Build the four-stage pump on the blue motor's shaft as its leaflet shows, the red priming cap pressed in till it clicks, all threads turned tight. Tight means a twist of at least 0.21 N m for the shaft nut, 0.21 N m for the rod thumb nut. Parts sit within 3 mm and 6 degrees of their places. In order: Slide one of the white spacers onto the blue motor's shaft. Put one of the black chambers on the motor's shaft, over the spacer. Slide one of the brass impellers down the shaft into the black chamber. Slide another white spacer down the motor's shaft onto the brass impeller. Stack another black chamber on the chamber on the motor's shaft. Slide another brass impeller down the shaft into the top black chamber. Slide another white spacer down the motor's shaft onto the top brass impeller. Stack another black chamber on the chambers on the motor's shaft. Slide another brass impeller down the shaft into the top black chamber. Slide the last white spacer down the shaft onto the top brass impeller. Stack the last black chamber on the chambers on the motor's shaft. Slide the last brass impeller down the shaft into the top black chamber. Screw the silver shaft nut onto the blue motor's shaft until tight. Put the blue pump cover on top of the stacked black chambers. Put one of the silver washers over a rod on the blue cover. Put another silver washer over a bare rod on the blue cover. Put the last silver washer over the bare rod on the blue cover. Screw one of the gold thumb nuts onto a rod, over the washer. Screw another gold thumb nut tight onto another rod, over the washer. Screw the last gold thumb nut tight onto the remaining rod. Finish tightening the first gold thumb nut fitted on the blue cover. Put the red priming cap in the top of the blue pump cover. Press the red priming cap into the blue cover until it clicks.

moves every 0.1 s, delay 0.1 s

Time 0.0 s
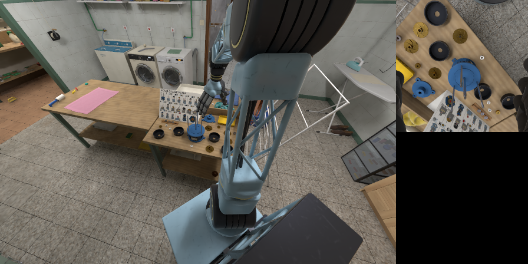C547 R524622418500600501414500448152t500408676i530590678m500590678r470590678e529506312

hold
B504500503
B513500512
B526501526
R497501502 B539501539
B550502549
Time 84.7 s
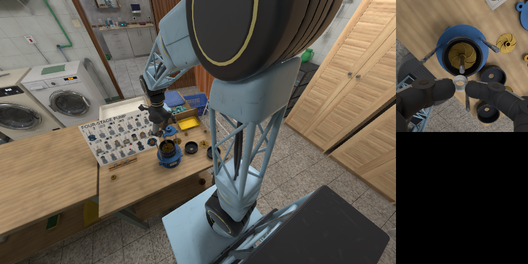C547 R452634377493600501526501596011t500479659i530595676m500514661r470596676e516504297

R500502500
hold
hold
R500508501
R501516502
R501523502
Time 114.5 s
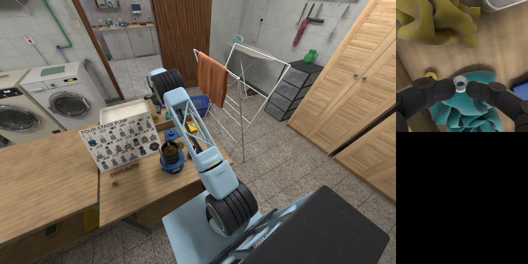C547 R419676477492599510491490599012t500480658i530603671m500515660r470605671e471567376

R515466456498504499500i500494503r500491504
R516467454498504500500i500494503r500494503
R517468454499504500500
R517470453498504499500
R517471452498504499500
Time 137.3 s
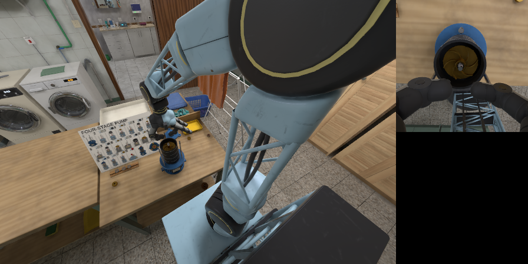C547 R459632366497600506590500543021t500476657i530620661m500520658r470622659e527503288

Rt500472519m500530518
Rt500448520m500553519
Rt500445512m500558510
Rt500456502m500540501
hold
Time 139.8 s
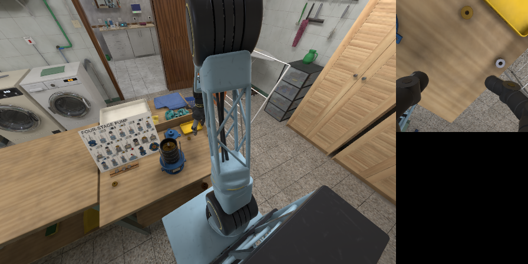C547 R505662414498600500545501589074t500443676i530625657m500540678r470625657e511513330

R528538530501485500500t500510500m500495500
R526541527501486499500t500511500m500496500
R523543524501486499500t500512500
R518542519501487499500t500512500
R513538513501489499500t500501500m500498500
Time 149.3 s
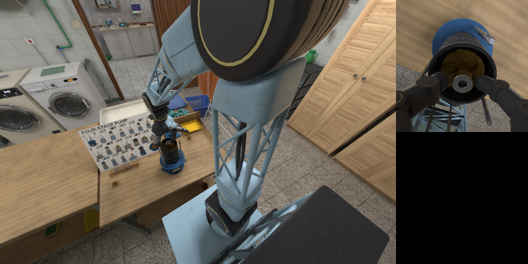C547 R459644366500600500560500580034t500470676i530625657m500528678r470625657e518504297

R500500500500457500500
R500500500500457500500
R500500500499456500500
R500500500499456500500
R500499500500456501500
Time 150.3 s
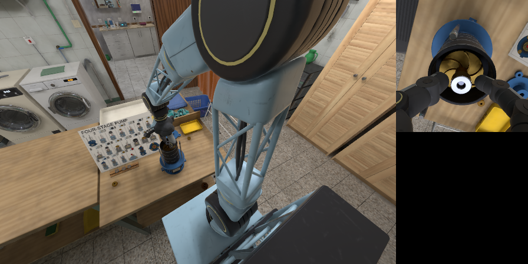C547 R458644366500600500422500562034t500470676i530625657m500528678r470625657e518504297

R500500500499456500500
R499500500500456500500
R500499500500456500500
R500500500500456500500
R500500500500457500500
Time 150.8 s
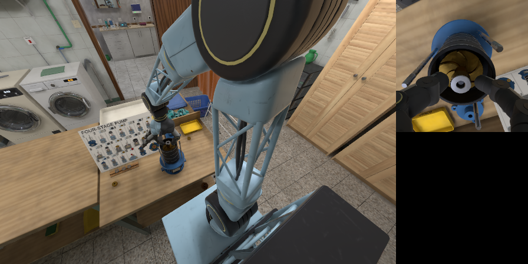C547 R458644366500600500401500490034t500470676i530625657m500528678r470625657e518504297

R500500499500457500500
R500500499500456500500t500501500m500499500
R500500500499456500500t500505500m500496500
R501500500499456500500m500495500
R500500500500456500500t500505500m500495500
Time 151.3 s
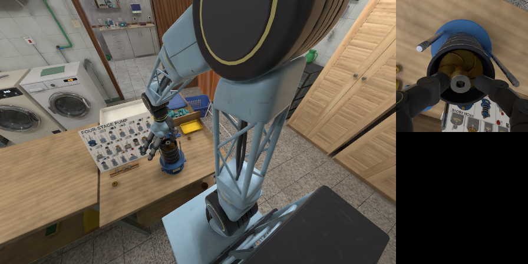C547 R458644366500600500435500424031t500472676i530625657m500526678r470625657e518504297

R500500499500456501500t500501500m500495500
R500500499500456500500t500502499m500498499
R501500500500475500500t500505498i500496503m500494497r500496503
R500500500500508500500t500509497i500493506m500489496r500493506
R499500500500534500500t500510497i500493506m500488496r500493506
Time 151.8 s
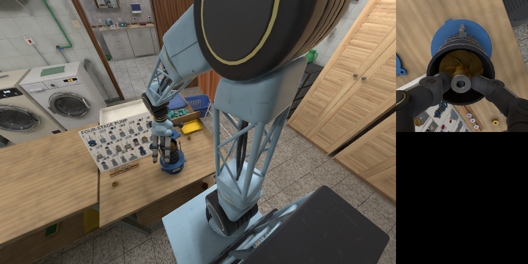C547 R458644366500600500490500400023t500474676i530623658m500521677r470623658e519504297

R500499500500543500500t500510497i500492506m500488496r500492506
R500499500500545500500i500492506r500492506
R500499500500545500500i500492506r500492506
R500500500500544500500i500492505r500492505
R500500500500544500500i500492505r500492505
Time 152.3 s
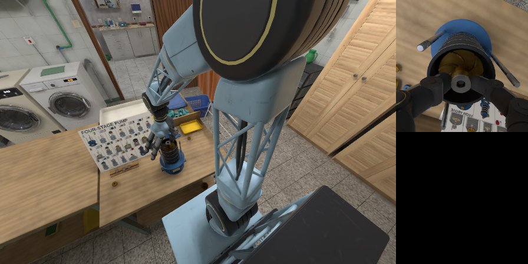C547 R458644366500600500425500434021t500475676i530611667m500520677r470611667e518504297

R500499500500544500500i500492505r500492505
R500499500500544499500i500492505r500492505
R500499500500544499500i500492504r500492504
R500500500500544500500
R501500500501544500500
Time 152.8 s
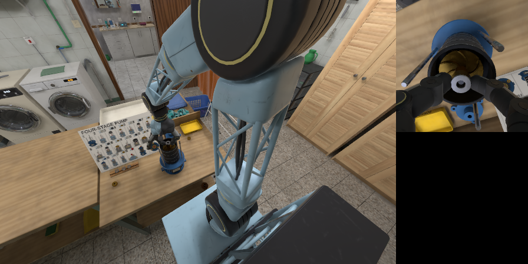C547 R458644366500600500400500504021t500475676i530599675m500520677r470599675e518504298

R501499499501544500500i500497501r500497501
R500499499500544500500
R500500499500544500500
R500500500500543500500
R500500499500543500500
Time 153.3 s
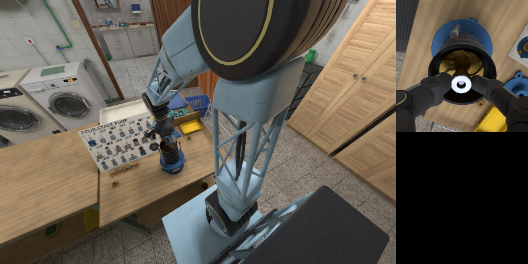C547 R458644366500600500437500577021t500476675i530595676m500520677r470595676e518504297

R500500499500544500500
R500500499500544500500
R500500499500544500500
R500500499500544500500
R500500499500544499500
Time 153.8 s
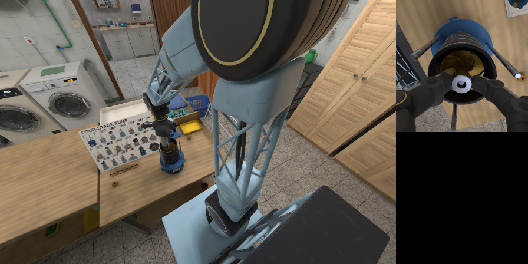C547 R459644366500600500501500600021t500476675i530595676m500520677r470595676e518504297

R500500499500544499500
R500500499500544500500
R500499499500544500500
R500500499500544500500
R500500499500544500500
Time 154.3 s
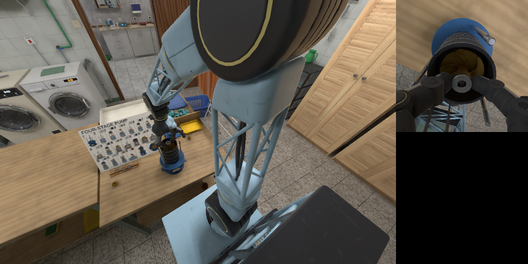C547 R459644366500600500570500571021t500476675i530595676m500521677r470595676e518504297

R500499499501544500500
R500500499501544500500
R500500499500544500500
R500499499500544500500t500505499m500492498
R500500499500544500500t500501500m500499500
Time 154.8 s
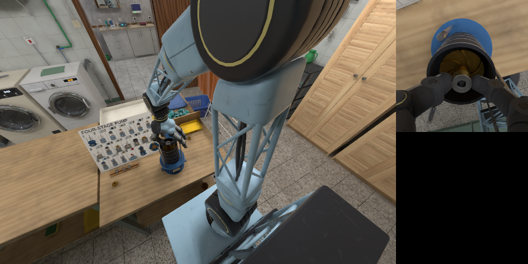C547 R459645366500600500600500502021t500476675i530595676m500521677r470595676e518504296

R500500499500544500500t500499500m500501500
R500500500500532500500
R500500500500515500500t500499500m500501500
hold
Rt500497499m500503499
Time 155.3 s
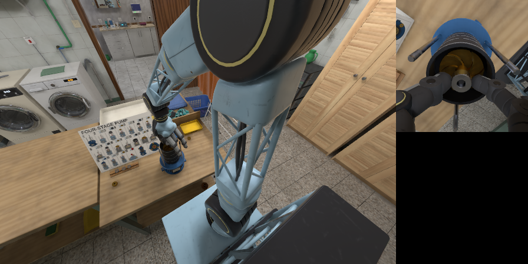C547 R459645365500600500588500452025t500474676i530595676m500523678r470595676e518504296

Rt500496499m500504499
Rm500503500
R500500500500495500500t500498500i500511494r500511494
R500500501500480500500i500517491m500501501r500517491
R500500501500464500500i500517490r500517490
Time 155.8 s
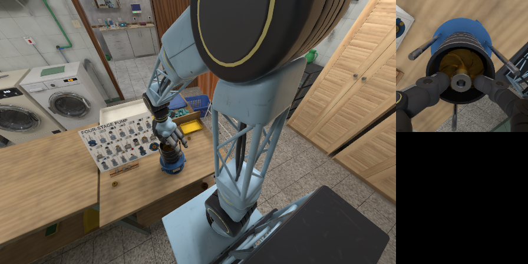C547 R458645365500600500590500457032t500471675i530600673m500526678r470600673e518504296

R500500500500456500500i500515490m500501500r500515490
R501499500500456500500i500513490m500501500r500513490
R501499500500456500500
R501500501499456500500i500507494r500507494
R500500500499456500500i500504497r500504497
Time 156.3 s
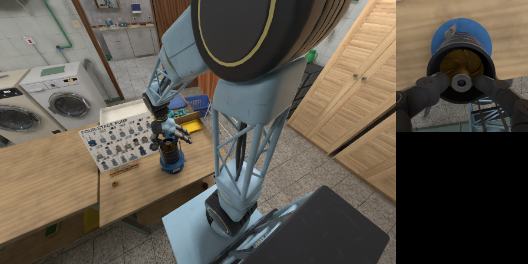C547 R459644366500600500595500530034t500470675i530621659m500527678r470621659e518504296

R500500501500456500500
R500500500500456501500
R500500500500456500500
R500500501500456500500
R500500500500456500500
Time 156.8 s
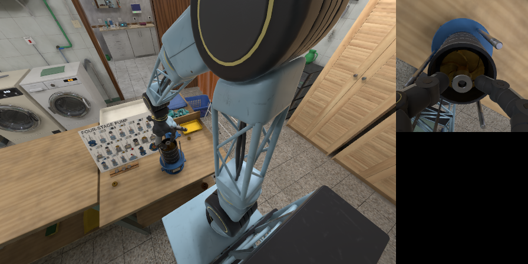C547 R459644366500600500547500588034t500470675i530625657m500527678r470625657e518504297

R500500500499456500500
R500500501499456500500
R500500501500456500500
R500500500500456501500
R500499499500456500500
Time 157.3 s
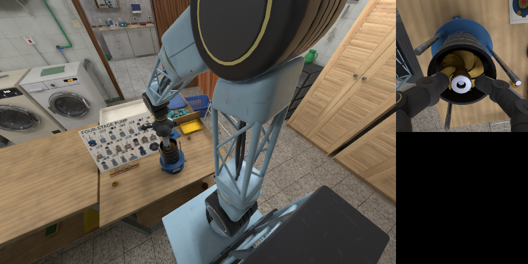C547 R459645366500600500472500596034t500470675i530625657m500528678r470625657e518504297

R500500500499456500500
R500500501499456500500
R500500501500456500500
R499500500500456500500
R499500499500456500500
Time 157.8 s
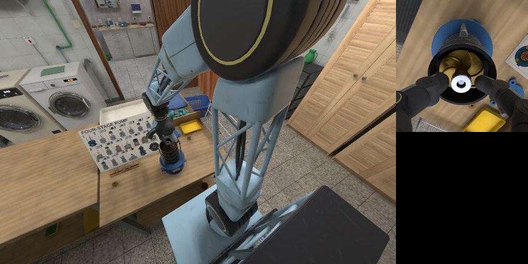C547 R458644366500600500413500549034t500470675i530625657m500528678r470625657e518504297

R500500500499456500500
R501500500500456500500
R500500500500456500500
R500500499500456500500
R500500500499456500500
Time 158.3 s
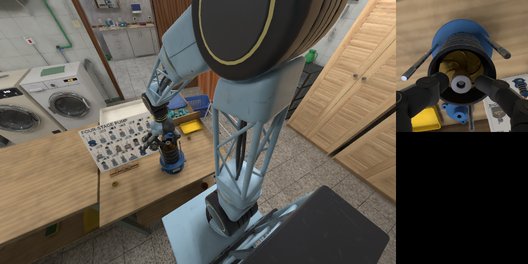C547 R458645366500600500403500474034t500470675i530625657m500528678r470625657e518504298

R500500500499456500500t500499500
R500499500500456501500t500503500m500497500
R500500499500456501500t500504500m500496500
R501500499500456500500m500496500
R500500500500456500500t500504500m500496500
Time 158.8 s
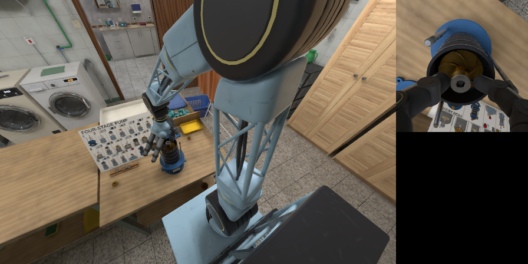C547 R458644366500600500449500414029t500472675i530625657m500525678r470625657e519504297

R500500500500456500500t500498500m500496500
R500499499500472500500m500496500
R500500500500504500500t500502500i500499501m500497499r500499501
R499500501500531500500t500507498i500494505m500492497r500495504
R500500501500543500500t500511497i500493506m500487495r500493506
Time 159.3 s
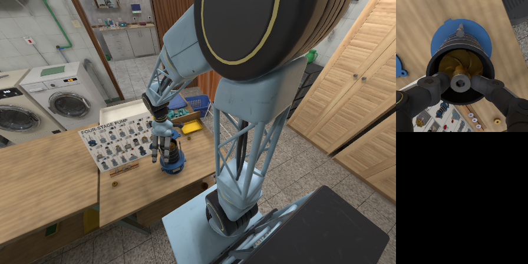C547 R458644366500600500483500402024t500473675i530624657m500521678r470624657e519504297

R500500500500545500500i500493506r500493506
R500500500500545500500t500509498i500492506r500492506
R500500500500545500500i500492506m500488496r500492506
R500500500500544499500i500492506r500492506
R501500500500544499500i500492505r500492505
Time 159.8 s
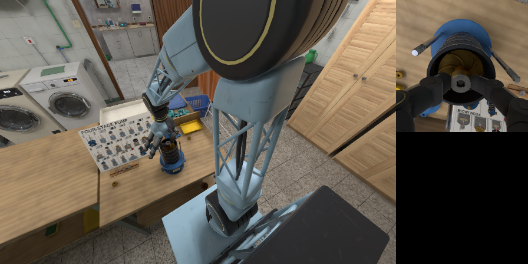C547 R458645366500600500418500442021t500475675i530613667m500519677r470613666e518504297

R501500500500544500500i500492505r500492505
R501500500500545500500
R501500500500544500500i500494503r500493504
R500500499500544500500
R500500499501544500500i500496502
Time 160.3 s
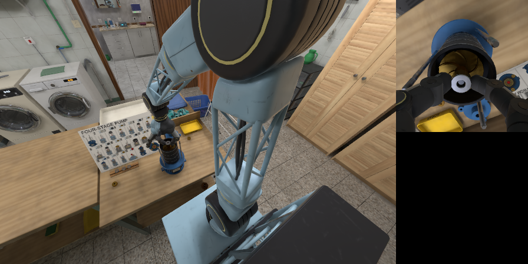C547 R458645366500600500401500515021t500476675i530602673m500520677r470603673e518504298

R500500499500544500500i500495502r500497501
R500500499500544500500
R500500499500544500500i500496502r500497501
R500500499500544499500i500497501r500496501
R500500499500545499500
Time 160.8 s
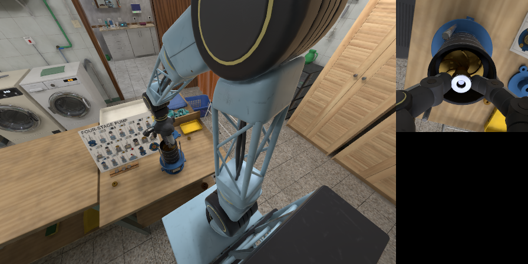C547 R458645366500600500440500580021t500476675i530596676m500520677r470597675e518504297

R500500499500545500500
R500500499501544500500
R500500499500544500500
R500500499500544500500
R500500499500544500500
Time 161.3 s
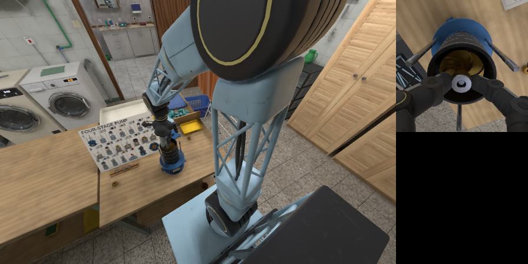C547 R459645366500600500514500599021t500476675i530594676m500520677r470594676e518504297

R500500499500544500500
R499500499500544500500
R499500499500544500500
R499500499501544500500
R500500499500545500500
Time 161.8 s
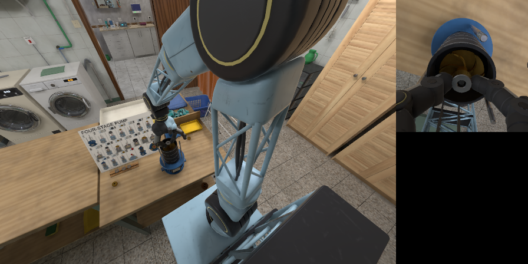C547 R459645366500600500579500562021t500476675i530594676m500520678r470594676e518504297

R500500499500545500500
R499500499500544500500
R499500499500544499500t500505498m500491497
R499500499500544500500t500501500m500498500
R499500500500544500500t500499500m500501500
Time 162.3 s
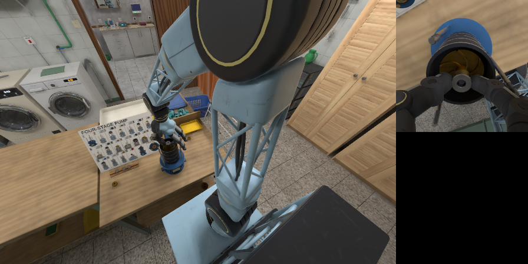C547 R458645365500600500598500481022t500476675i530594676m500521678r470594676e518504297

R500500499501534500500
R500500500500517500500t500499500
R500500500500504500500t500499500m500500499
Rt500496500i500502499m500504500r500502499
Rt500495500
